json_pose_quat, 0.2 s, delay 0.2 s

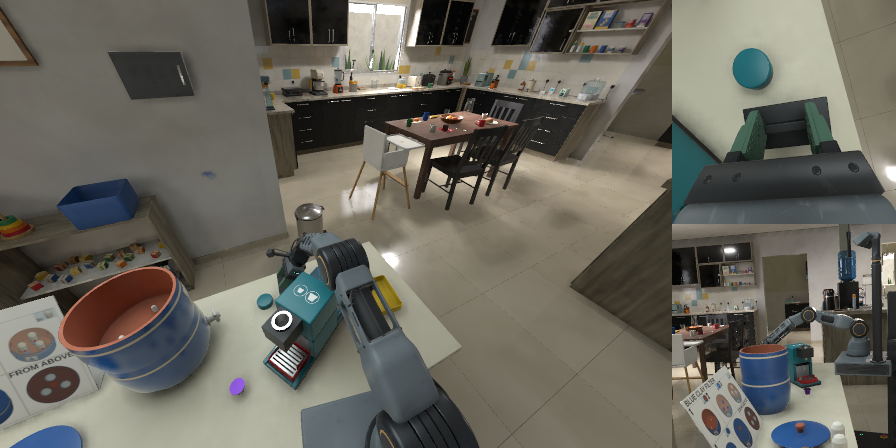R 620 227 66, -5 57 -82, 100 9 0, 49. Base. Camera 24 148 780, 77 -17 -62, -22 -98 0
{"arm": {"position": [0.620, 0.227, 0.066], "rotation": [0.222, -0.642, -0.705, -0.203], "gripper": 0.049}, "base": [0.000, 0.000, 0.000]}

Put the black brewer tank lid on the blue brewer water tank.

{"arm": {"position": [0.625, 0.219, 0.122], "rotation": [0.196, -0.733, -0.602, -0.250], "gripper": 0.039}, "base": [0.000, 0.000, 0.001]}
